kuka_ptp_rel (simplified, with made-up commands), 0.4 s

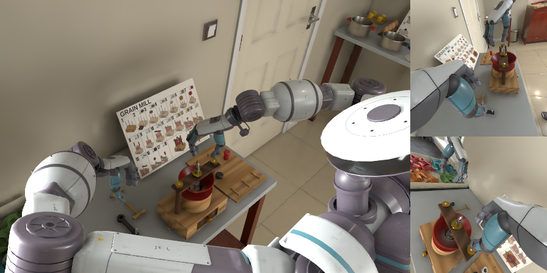R joints 96 61 -81 125 61 -57 37, 624 -145 1027, 2 5 -100, 84 55 4, 47, tips 22 24 153, 33 92 155, 9 92 154. L joints 129 49 -128 97 -39 40 140, 678 160 1005, -27 -14 -95, -47 89 0, 56, tips 21 -20 153, 30 -97 155, 5 -96 155. Torso joints 497. Base. Camera -22 675 1992, 47 -59 -65, -72 -69 11

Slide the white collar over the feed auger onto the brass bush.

R: PTP_REL {A1 -0.02, A2 0.29, A3 0.04, A4 0.06, A5 0.15, A6 0.21, A7 -0.19}
R: GRIP(47.8)
L: PTP_REL {A1 0.19, A2 -0.11, A3 -0.13, A4 0.22, A5 -0.14, A6 -0.18, A7 0.30}
L: GRIP(56.1)
